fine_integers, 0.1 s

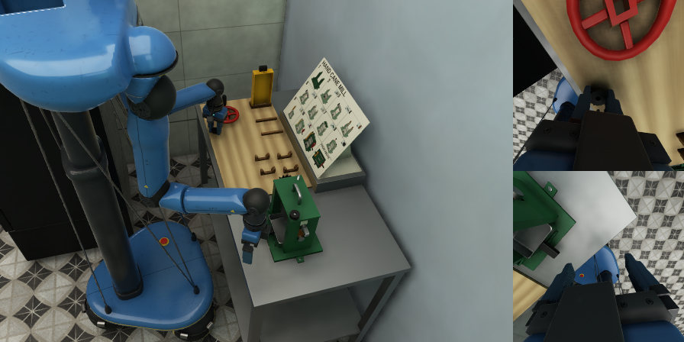R 290 -390 143, 0 0 -100, -64 -77 0, 94. L 400 277 31, 0 0 -100, 73 -68 0, 28. Base. Camera -37 -1017 1253, 31 61 -73, 92 -39 6
28975,-38999,14307,29514,-10749,16,9400,40014,27655,3055,-28817,-12482,77,2808,0,0,0

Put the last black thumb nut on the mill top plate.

28972,-38999,14312,29515,-10749,16,9400,40028,27656,5170,-28823,-12483,56,0,2,1,1
